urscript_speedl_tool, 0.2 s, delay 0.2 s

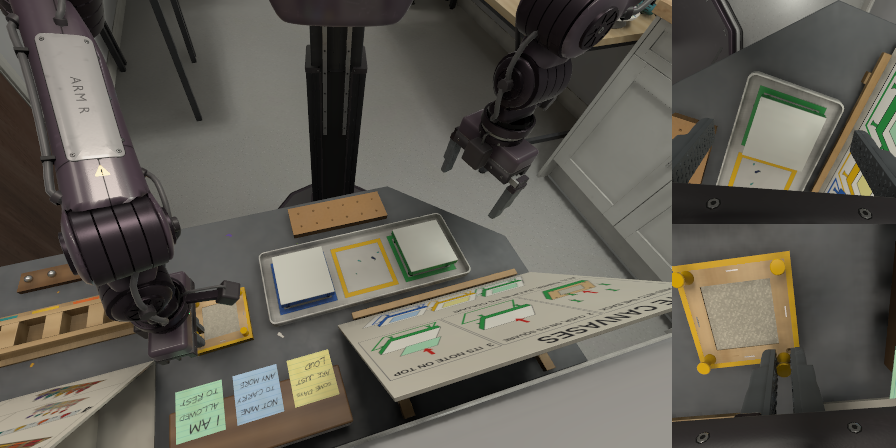R -213 557 156, 1 100 0, 26 0 -96, 10. L 246 445 385, 0 100 0, 51 0 -86, 110. Base. Camera 1415, 2 83 56, 100 -2 0

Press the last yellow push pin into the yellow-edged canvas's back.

speedl(in_tool([0.000, 0.000, 0.000, 0.00, 0.00, 0.00]), a=5) # right
rq_move(254) # right
speedl(in_tool([0.000, 0.000, 0.000, 0.00, 0.00, 0.00]), a=5) # left
rq_move(0) # left
set_base([0.000, 0.000, 0.00])
